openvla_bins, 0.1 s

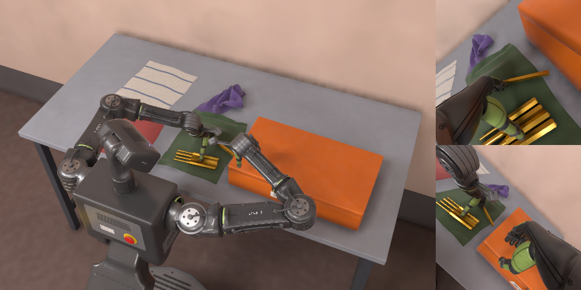R 84 52 1822, -1 67 75, 21 -73 65, 36, tips 15 21 124, 21 73 125, 4 72 126, -12 73 121, -27 75 109. L -44 20 2058, 1 80 60, -38 56 -74, 96, tips 15 12 123, 21 -106 124, 4 -105 126, -12 -107 122, -27 -102 103. Base. Camera 1562, -2 -67 -74

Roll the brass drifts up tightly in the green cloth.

128 128 128 128 128 128 96 128 128 128 128 128 128 128 128 128 128 128 128 128 128 128 130 125 131 128 128 128 255 128 128 128 128 128 128 128 128 128 128 128 128 128 128 128 128 128 128
